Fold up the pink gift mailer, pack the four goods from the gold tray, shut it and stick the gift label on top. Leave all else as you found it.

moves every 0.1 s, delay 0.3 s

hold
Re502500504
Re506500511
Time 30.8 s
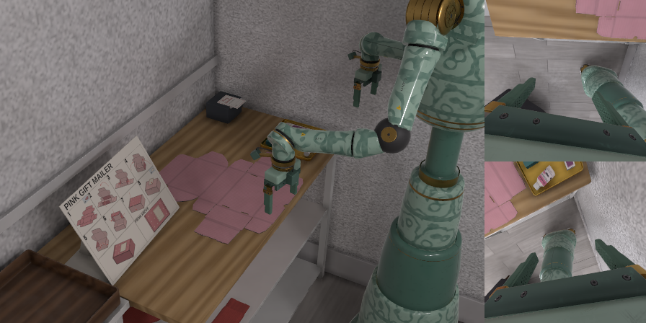C536 R611805769500600500566500575110e673743731 L525807622500600499565501576110e591734599

Re508500515
R501500500
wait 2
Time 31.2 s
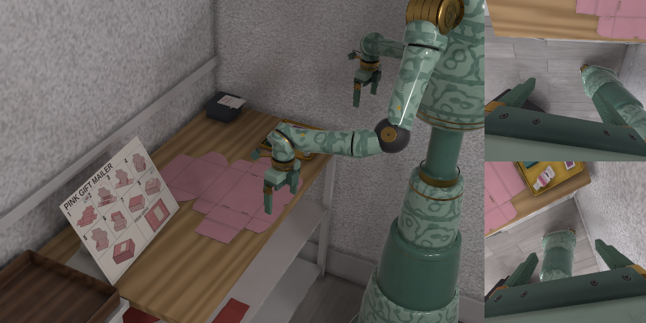C536 R611805769500600500566500575110e674743734 L525807622500600499565501576110e591734599

hold
B500503501
B501509505
B503518510
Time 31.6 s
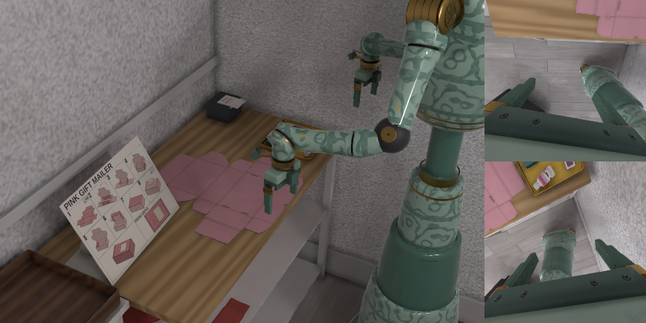C536 R611805769500600500566500575110e675743736 L525807622500600499565501576110e591734599

B504526514
B505533517
B506539520
B506544523
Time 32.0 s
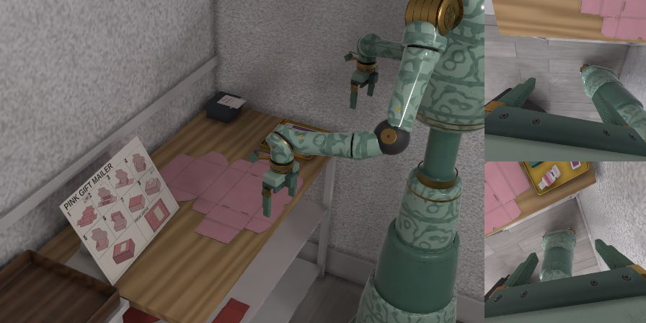C536 R606806765500600500564500577110e671743733 L523806616499600499564501577110e589734595

B506547524
B507548525
B507547524
B506544523
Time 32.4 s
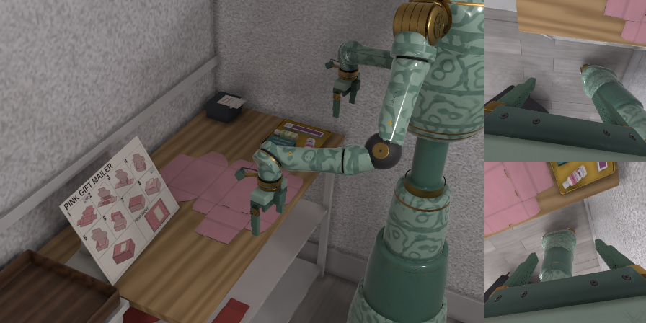C536 R587806750500600500559500581110e656743723 L513807596500600499559501581110e582734581

L501499501 B506540521
B505534518
B504528514
B503520510
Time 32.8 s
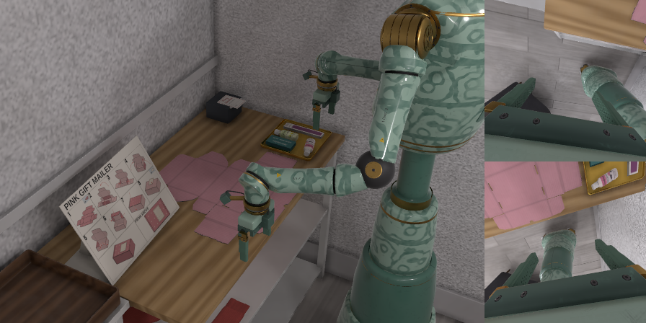C536 R567805731500600500553500584110e638743710 L504807573500600499553501585110e574734562

B502511506
hold
hold
hold
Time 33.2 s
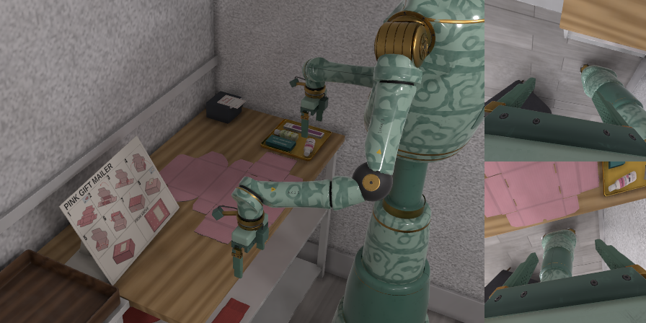C536 R557805720500600500550500586110e627743701 L500807560500600499550501587110e570734551

hold
hold
hold
R498499499500499501500
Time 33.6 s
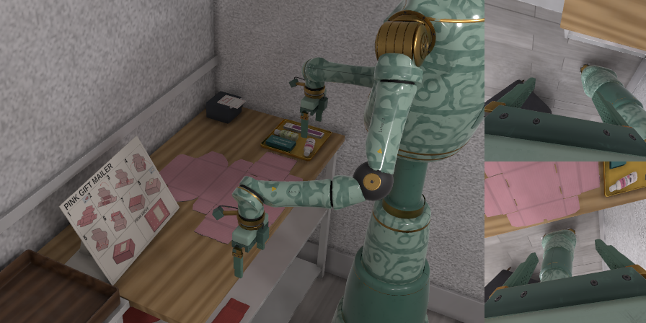C536 R558806721500600500550500587110e626743700 L501806560500600499550501587110e570734550

R491496497499498502500e496499504
R482493492498496504500e492497509
R473490486498493506500e489495512
R468487481497491507500e486493516
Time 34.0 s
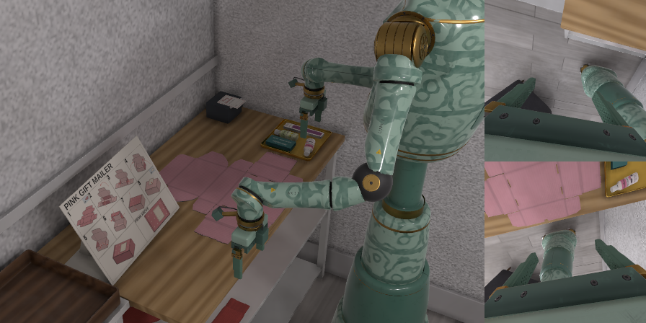C536 R557805720499600500549500587110e626743700 L500807560500600499550501587110e570734550

R465484477496490507500e483491520
R466484475496488507500e481489523
R469486475496487507500e479486526
R475488477496488505500e479482529
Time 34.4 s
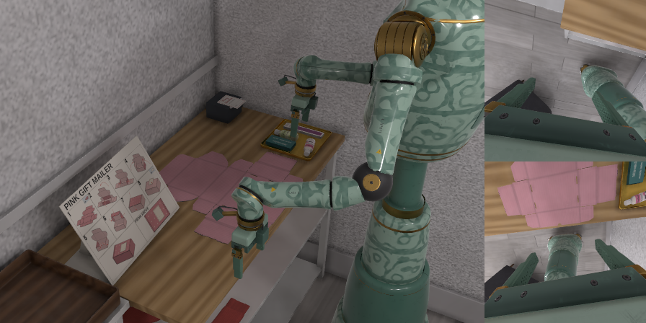C536 R544801714491600496540507592110e622741705 L500807560500600499550501587110e570734550

R483492482496489502500e478479530
R491496489496491499500e479476531
R497500500497493497500e480473532
R503503512499496495500e482470533
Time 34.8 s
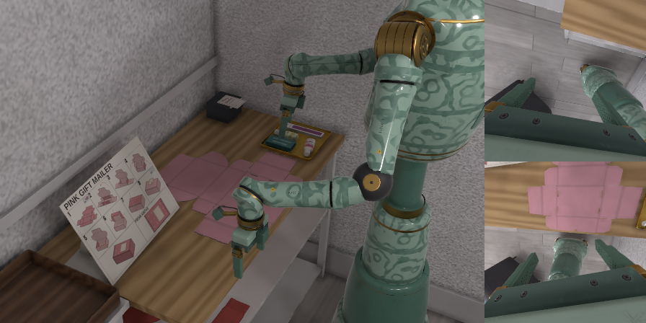C536 R532795704484598489522514596110e613735716 L500807560500600499550501587110e570734550

R508505525501500494500e485469532
R511506537502504494500e488468530
R512504547502507493500e490467528
R512501554503510494500e492467527
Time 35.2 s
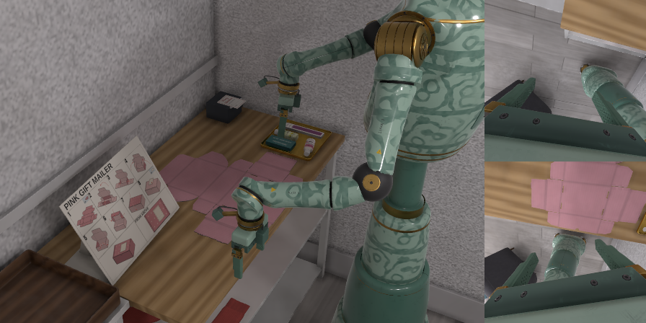C536 R531796705490599486515515598110e605724729 L500807560500600499550501587110e570734550

R512498557504512495500e495469524
R511495557505512496500e497471520
R510493555505512497500e499474517
R509492549504512498500e499478514
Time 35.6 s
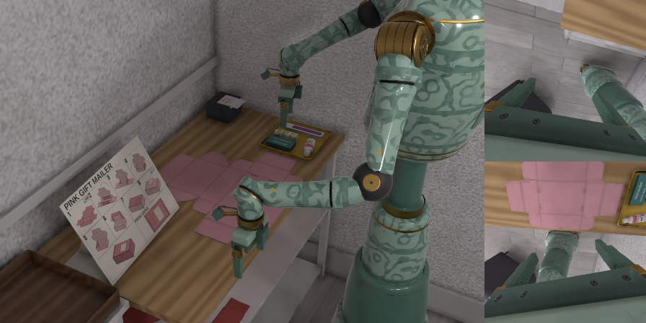C536 R536798725497600491527509596110e601711741 L500807560500600499550501587110e570734550

R507492541503510499500e501482511
R506493532503508500500e501486509
R504494521503505500500e501491506
R502496511502503500500e501495503
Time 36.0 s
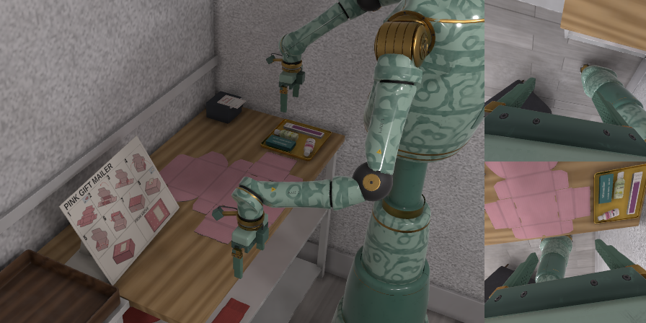C536 R541795747500600497544503590110e600700749 L500807560500600499550501587110e570734550

Re500499500
R500500500500500500500
hold
hold
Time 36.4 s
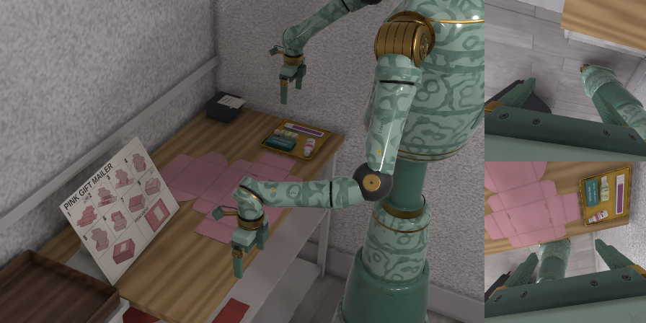C536 R542793755500600500550500587110e601696752 L500807560500600499550501587110e570734550

L500500501
L500501506501500500500
L500503517503500499500
L499505530505501499500e493503507
L498507542506501498500e490503510
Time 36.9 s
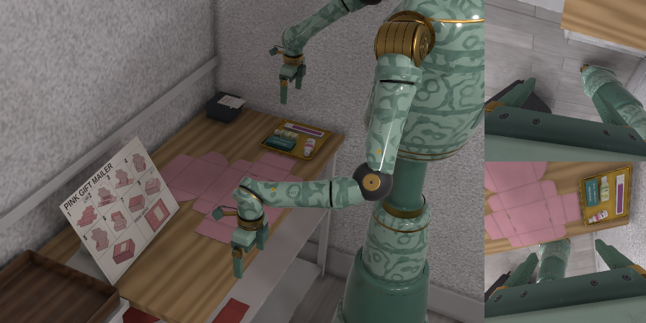C536 R542793755500600500550500587110e601696751 L500807560500600499550501587110e570734550

L498508554508501497500e486504515
L500507566510501497500e484505519
L502505575511502496500e482504522
L504502581511503495500e479503525
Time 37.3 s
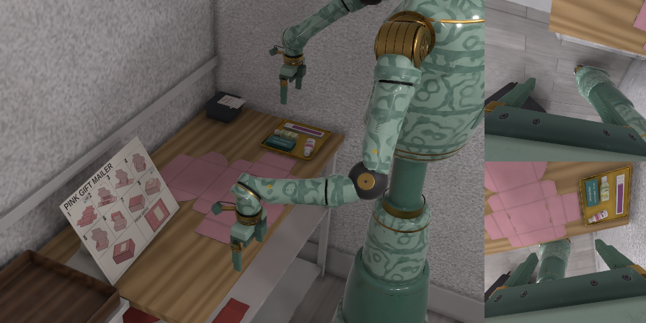C536 R542793754500600500550500587110e601696751 L500809571502600505551495586110e567735553

L507499587511503495500e476502528
L511495589510504494500e475499530
L514491588508504494500e473496533
L517489584506505494500e473494534
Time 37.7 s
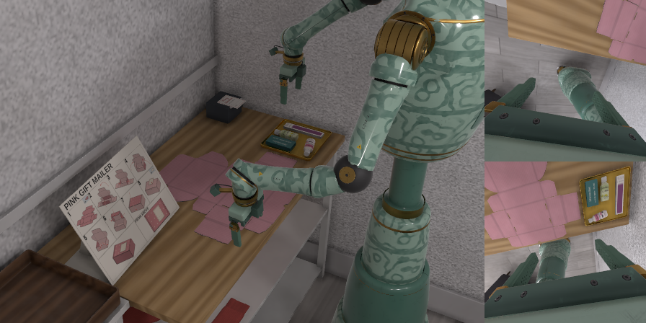C536 R542793754500600500550500587110e601696751 L501812602509598519552479583110e559737563

L520487578504505494500e472491535
L521486570502504494500e472487535
R501499500 L519485560500504496500e472483534
L516487549497503497500e473481533
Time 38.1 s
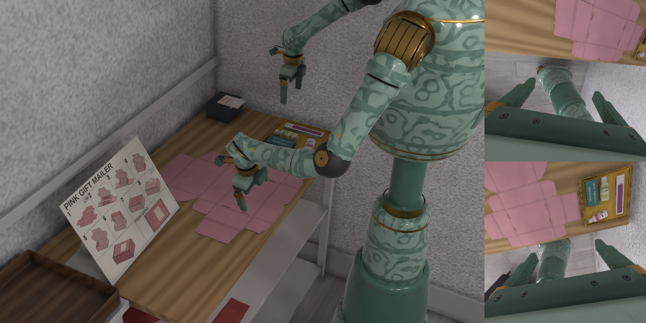C536 R542793754500600500550500587110e601696751 L507809639518594529554466577110e549736577

L511489539495502499500e475479532
L505490529493501501500e477476530
L499490521492500503500e478474528
L492492513491499505500e480474526
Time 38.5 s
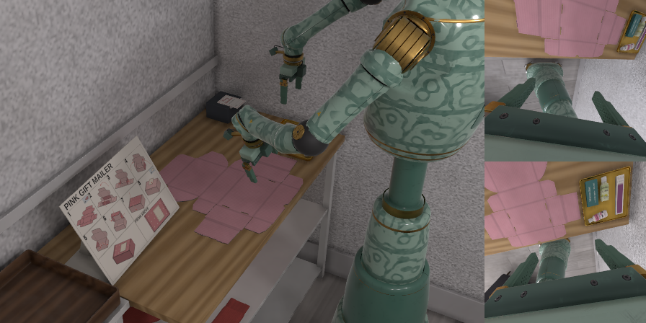C536 R542793755500600500550500587110e601696752 L516804665526593527556463574110e537729592

L486492507491498506500e483474523
L480491502492496507500e485474520
L477491500492496508500e488475518
L475491498493496508500e490478516
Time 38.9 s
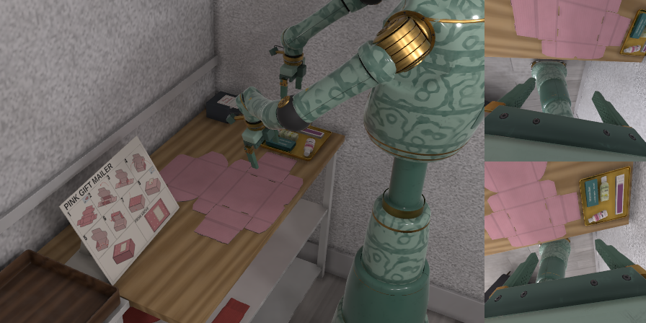C536 R542793755500600500550500587110e601696752 L516801675522596516557474578110e528719605

L476490496494495508500e491480512
L477490496495495507500e493482509
L481492496496497506500e495486508
L485493497498498504500e496490505
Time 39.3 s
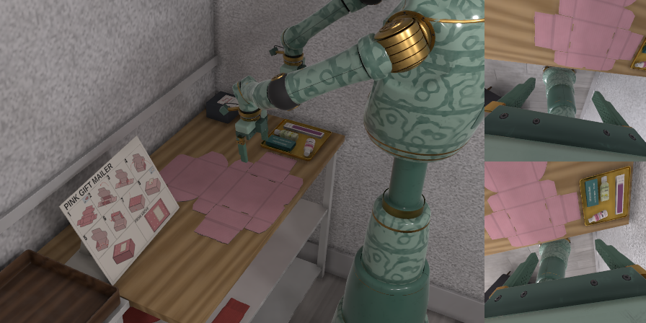C536 R542793754500600500550500587110e601696751 L506797675510599506555490583110e523709613

L491495498499498503500e498493503
L496497499e499497502
hold
hold
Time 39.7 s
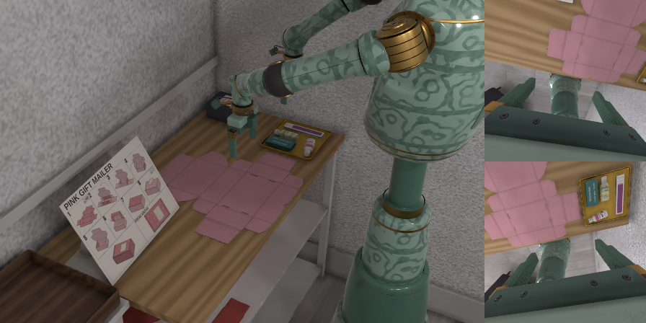C536 R542793755500600500550500587110e601696752 L498794674501600501551499586110e521703616

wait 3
L501500499
hold
hold
L501499499
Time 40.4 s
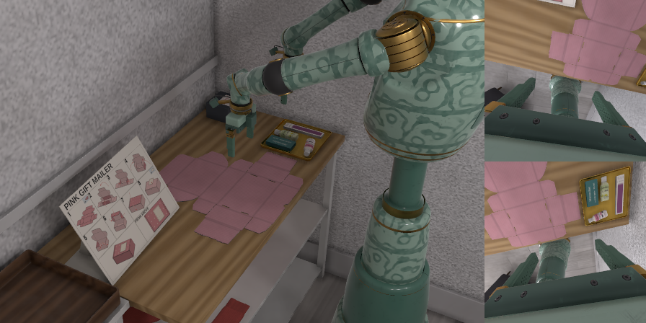C536 R542793755500600500550500587110e601696751 L497793674500600500550500587110e520702616

hold
hold
Re500500502 Le499501500
hold
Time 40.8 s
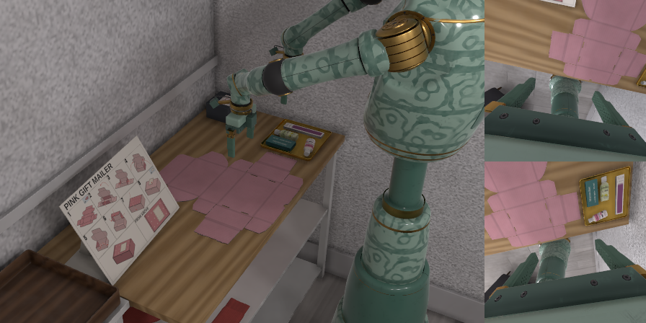C536 R542793755500600500550500587110e601696751 L497793674500600500550500587110e520702616

R500499500e501501503 Le497502498
Re501501504 Le496503497
Re502502505 Le496504497
Re502502505 L500498500e496503497
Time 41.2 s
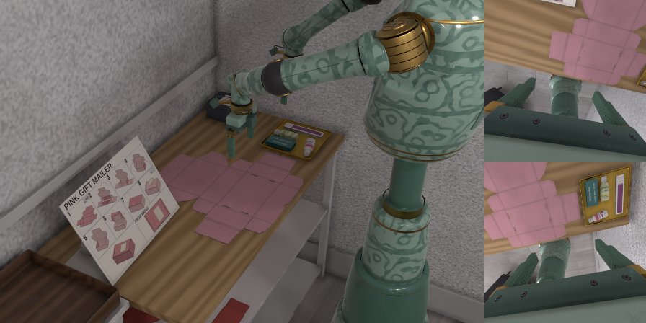C536 R542793755500600500550500587110e601696752 L497793674500600500550500587110e520702616

Re502503505 Le496503497
R501499500e503504505 Le495504497
Re503504506 Le495505496
Re502504506 Le495506496
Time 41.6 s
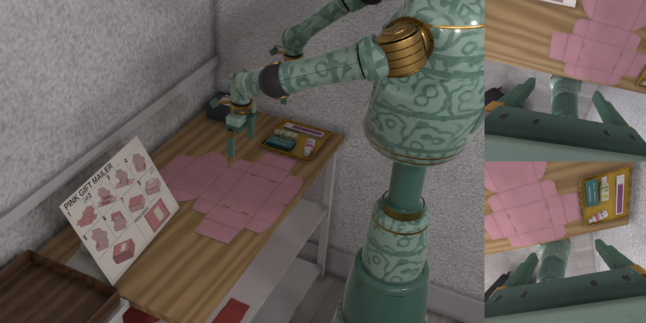C536 R542793754500600500550500587110e602697754 L497793674500600500550500587110e518703614

Re503505505 Le495506496
Re503505505 Le495506496
Re503505506 Le495506496
Re503506506 Le494507496
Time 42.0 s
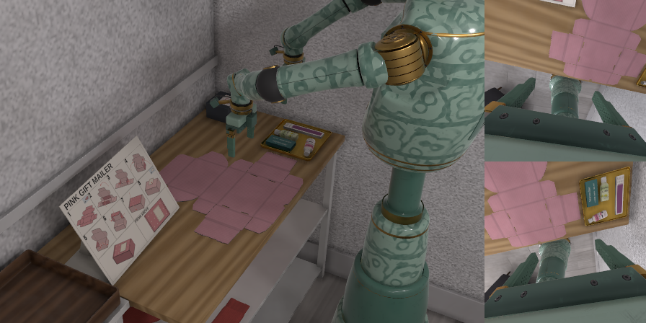C536 R542793755500600500550500587110e603698756 L497793674500600500550500587110e516705612

Re503507506 Le495507496
Re503507505 Le495508496
Re503507505 Le495508496
Re504508505 Le495508496
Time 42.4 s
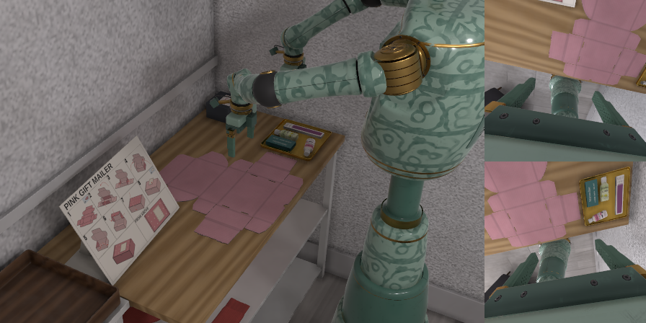C536 R542793755500600500550500587110e604701758 L497793674500600500550500587110e514708610

Re504509505 Le495508496
Re504509505 Le496509496
Re503509504 Le496509497
Re503508504 Le496508497
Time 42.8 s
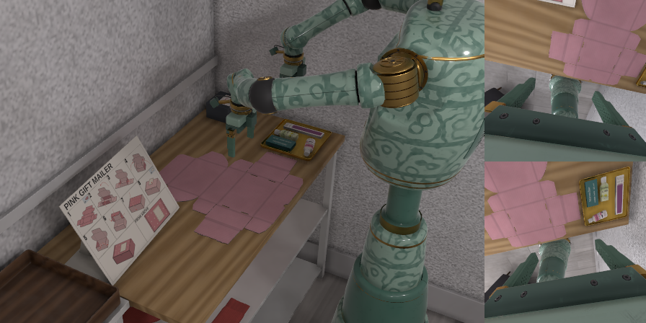C536 R542793754500600500550500587110e606704760 L497793674500600500550500587110e512711608

Re503509504 L501500499e496509497
Re504510504 Le496509497
R501499500e504510504 Le497509497
Re503509503 Le497509498
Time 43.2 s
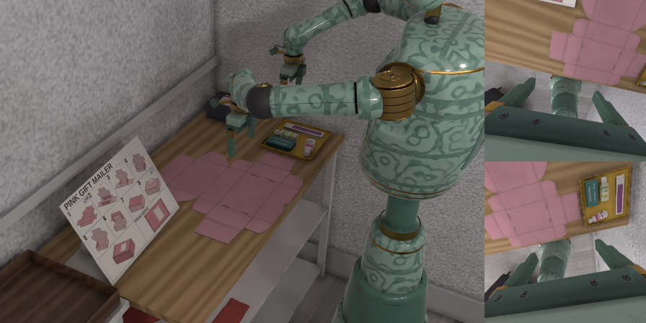C536 R542793755500600500550500587110e607707762 L497793674500600501550500587110e510715607

Re502509503 Le497509498
Re503511503 Le497509498
Re503511502 Le497509498
Re502511502 Le497509498
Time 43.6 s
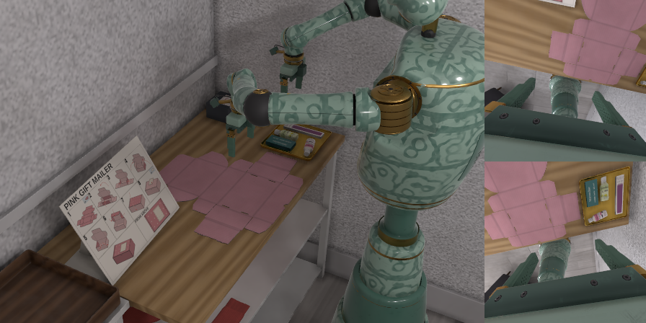C536 R542793755500600500550500587110e609711764 L497793674500600501550500587110e508718605

Re502511502 Le497509498
Re502511502 Le497510498
Re502511502 L501499499e497510498
Re502512502 Le497509498
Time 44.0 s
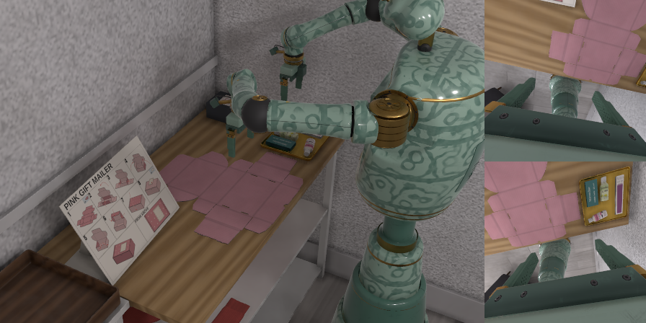C536 R542793755500600500550500587110e611716765 L497793674500600501550500587110e507722604

Re502512502 Le498509499
Re501510501 Le498509500
Re501509501 Le498508501
Re501511501 Le498510500
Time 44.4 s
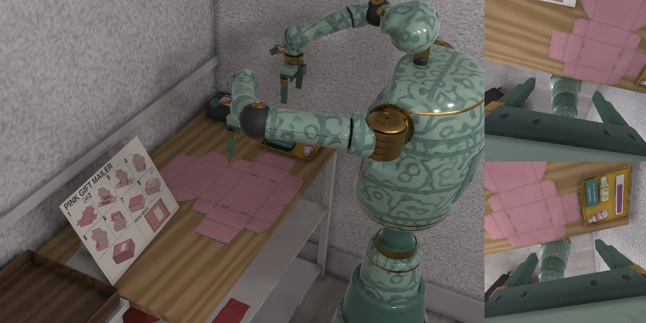C536 R542793755500600500550500587110e612721766 L497793674500600501550500587110e506726603

Re501511501 Le498510500
Re501512501 Le498510500
Re501512501 Le499509500
Re501512501 Le499510501
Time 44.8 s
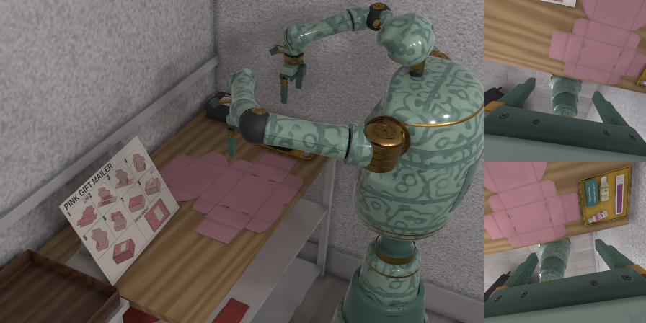C536 R542793755500600500550500587110e613725766 L497793674500600501549500587110e505730602

Re500511501 Le499509501
Re500509500 Le499508501
R500500499e500509500 L501500500e499507501
Re500510500 Le499507501
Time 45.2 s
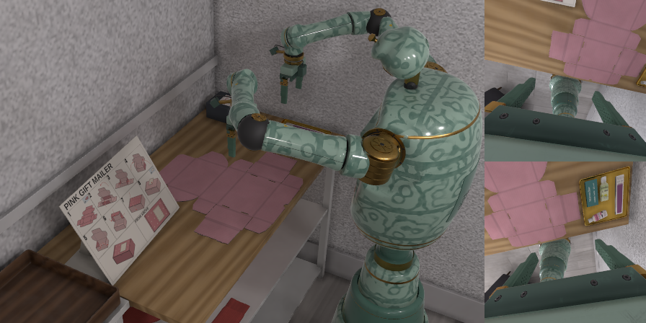C536 R542793755500600500550500587110e613730767 L497793674500600501550500587110e504734602

Re500508500 Le499506501
Re500507500 Le499506501
R501500500e499506500 L500500499e499506500
Re500507501 Le499506501
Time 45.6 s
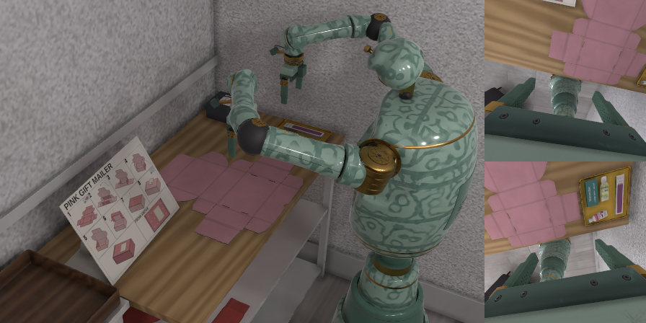C536 R542793754500600500550500587110e613734767 L497793674500600501549500587110e504737602

Re500506500 Le499505501
hold
Re499505500 L501501500e500504502
Le499505502
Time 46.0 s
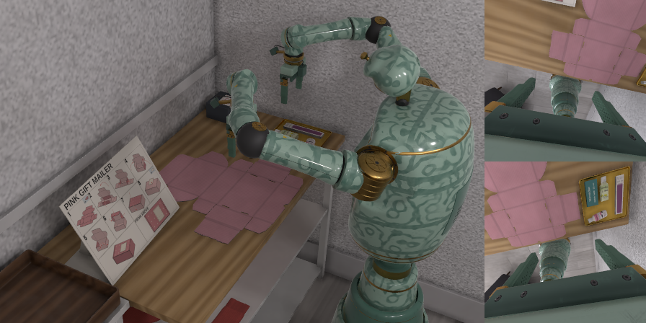C536 R542793755500600500549500587110e614737767 L497793674500600501549500587110e504740602

hold
Re499503500 Le500501501
R500501499
hold
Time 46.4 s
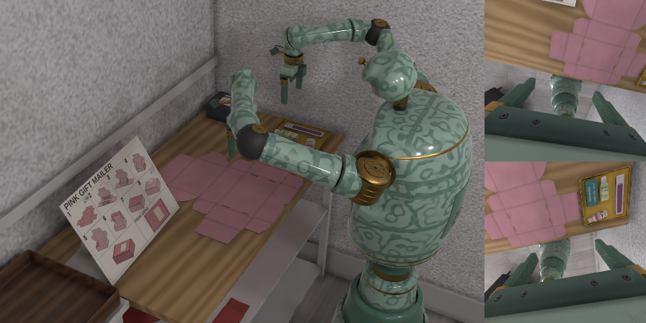C536 R542793755500600500549500587110e613739767 L497793674500600500550500587110e503742602

hold
R501500500 L500500499499500500500
hold
hold
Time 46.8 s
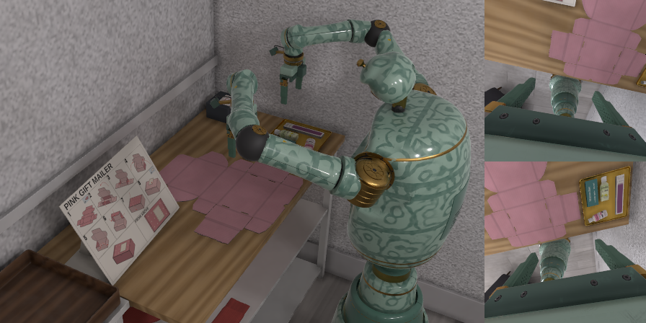C536 R542793755500600500549500587110e613740767 L497793674500600501550500587110e503742602

hold
hold
R501503499e499503501 L501503500e500503500
R500508500e499509502 L501508500e499506500
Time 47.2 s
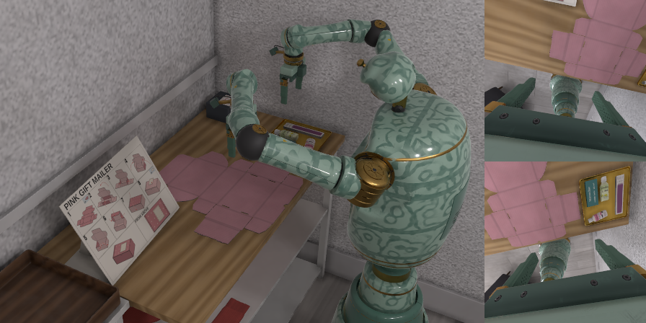C536 R542793755500600500549500587110e613740767 L497793674500600500550500587110e504742602

R500513500e498515503 L500514500e498510500
R500518500e498520504 L499518500e497514499
R500523500e498523505 L499523500500500499500e495519500
R500527500e497525505 L500527500e494521500
R499526500e497524505 L500526500e494521500
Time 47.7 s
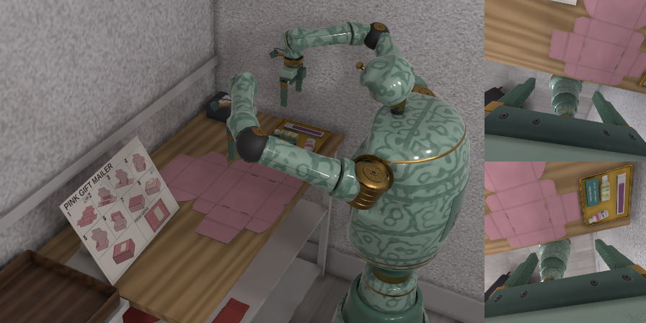C536 R542797755500600500550500587110e613743768 L497797674500600500550500587110e503744602

R500523500500500499500e497523505 L500523500e495520500
R500520500e498522505 L500520500e495518500
R501519500e498521505 L501519499e495518500
R501520500e499521505 L501520499e494518500
